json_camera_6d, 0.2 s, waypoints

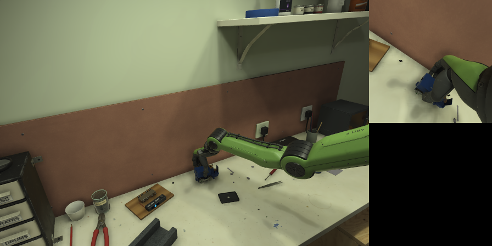R 73 210 991, 4 92 38, -46 -33 83, 54, tips 15 12 124, 21 81 126, 4 81 125, -12 82 121. Camera 652, -6 -91 -40
{"arm": {"position": [0.073, 0.210, 0.991], "rotation": [-0.886, 0.206, -0.415, -0.462, -0.325, 0.825], "gripper": 0.054, "thumb": [0.015, 0.012, 0.124], "index": [0.021, 0.081, 0.126], "middle": [0.004, 0.081, 0.125], "ring": [-0.012, 0.082, 0.121]}}

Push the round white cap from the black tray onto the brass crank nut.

{"arm": {"position": [0.072, 0.192, 0.984], "rotation": [-0.890, 0.203, -0.408, -0.454, -0.327, 0.829], "gripper": 0.054, "thumb": [0.015, 0.012, 0.124], "index": [0.021, 0.081, 0.126], "middle": [0.004, 0.081, 0.125], "ring": [-0.012, 0.082, 0.121]}}
